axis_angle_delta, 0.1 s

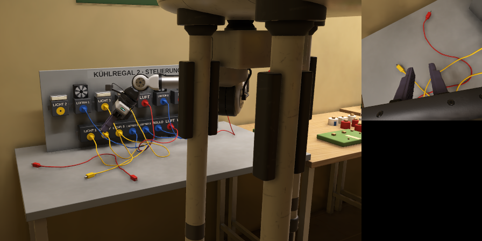R 736 201 159, 17 62 -76, 96 -28 -1, 28. Base. Camera -566 554 508, 86 -45 -24, -46 -89 0

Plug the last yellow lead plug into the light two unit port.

position: -1.8 1.4 -1.7; rotation: 0.00 0.00 1.00 14.5
base: 0.0 0.0 0.0
